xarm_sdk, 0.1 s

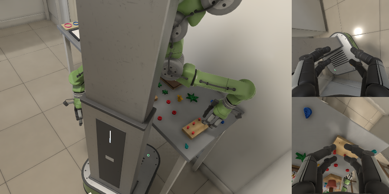R 130 -356 850, -1 25 -97, -100 -9 -2, 19, tips 18 -18 146, 18 17 146, -18 17 147, -18 -17 146. L -29 272 600, -33 -26 -91, 54 74 -41, 50, tips 18 33 147, 18 -33 147, -18 -33 147, -18 33 147. Base. Camera -598 -245 1630, 66 20 -73, 42 -90 13
right.set_servo_cartesian([130.0, -355.6, 849.5, -179.0, 14.6, -84.7])
right.set_gripper_position(126)
right.move_thumb(18.1, -17.6, 146.4)
right.move_index(18.4, 17.2, 146.4)
right.move_middle(-18.4, 17.0, 146.5)
right.move_ring(-18.4, -17.3, 146.2)
left.set_servo_cartesian([-29.2, 272.4, 599.9, -155.9, -6.1, 141.0])
left.set_gripper_position(338)
left.move_thumb(18.4, 33.1, 146.6)
left.move_index(18.4, -33.0, 146.7)
left.move_middle(-18.4, -33.0, 146.7)
left.move_ring(-18.4, 32.8, 146.7)
base.move(0.0, 0.0, 0.0)

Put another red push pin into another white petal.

right.set_servo_cartesian([85.5, -327.8, 850.9, -179.9, 18.2, -84.9])
right.set_gripper_position(131)
right.move_thumb(18.1, -17.9, 147.1)
right.move_index(18.4, 17.2, 146.3)
right.move_middle(-18.4, 16.9, 146.4)
right.move_ring(-18.4, -17.1, 146.2)
left.set_servo_cartesian([-29.1, 272.6, 599.8, -155.7, -6.1, 141.0])
left.move_thumb(18.4, 32.9, 146.5)
left.move_index(18.4, -33.3, 146.7)
left.move_middle(-18.4, -33.3, 146.7)
left.move_ring(-18.4, 33.1, 146.7)
